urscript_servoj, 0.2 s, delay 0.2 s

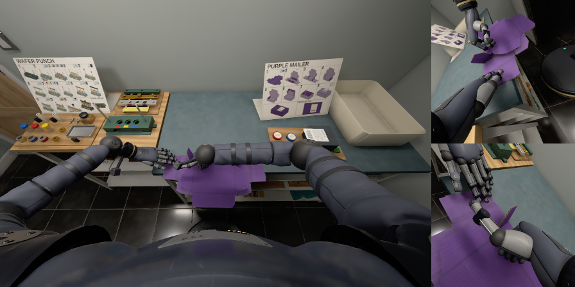R joints 54 12 -94 97 31 -76 71, 400 64 896, -22 -9 -97, 91 35 -24, 0, tips 115 44 45, 21 35 107, 7 34 99, -10 35 102, -26 38 94. L joints 19 58 -43 92 89 -57 -70, 421 301 877, 1 7 -100, -18 98 7, 30, tips 56 -104 74, 26 -144 97, 4 -154 101, -17 -144 98, -40 -122 85. Torso joints 849. Base. Head 0 57. Camera 114 -3 1547, 55 0 -84, 0 -100 0
servoj([0.9397, 0.2085, -1.6432, 1.6900, 0.5493, -1.3189, 1.2473]) # right
rq_move(255) # right
set_thumb([0.115, 0.044, 0.045]) # right
set_index([0.021, 0.035, 0.107]) # right
set_middle([0.007, 0.034, 0.099]) # right
set_ring([-0.010, 0.035, 0.102]) # right
set_little([-0.026, 0.038, 0.094]) # right
servoj([0.3242, 1.0099, -0.7427, 1.6055, 1.5615, -0.9880, -1.2291]) # left
rq_move(176) # left
set_thumb([0.056, -0.104, 0.074]) # left
set_index([0.026, -0.144, 0.097]) # left
set_middle([0.004, -0.154, 0.101]) # left
set_ring([-0.017, -0.144, 0.098]) # left
set_little([-0.040, -0.122, 0.085]) # left
set_torso([0.849])
set_base([0.000, 0.000, 0.0000])
set_head([-0.0013, 0.9958])

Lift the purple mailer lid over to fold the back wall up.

servoj([0.9859, 0.2184, -1.6186, 1.7497, 0.6118, -1.3837, 1.2544]) # right
set_index([0.020, 0.038, 0.111]) # right
set_middle([0.005, 0.045, 0.112]) # right
set_ring([-0.010, 0.036, 0.102]) # right
set_little([-0.026, 0.038, 0.095]) # right
servoj([0.3463, 0.9976, -0.7781, 1.5986, 1.4862, -1.0120, -1.1753]) # left
rq_move(216) # left
set_thumb([0.056, -0.104, 0.075]) # left
set_middle([0.006, -0.129, 0.122]) # left
set_little([-0.040, -0.122, 0.086]) # left
set_base([0.000, 0.000, -0.0004])
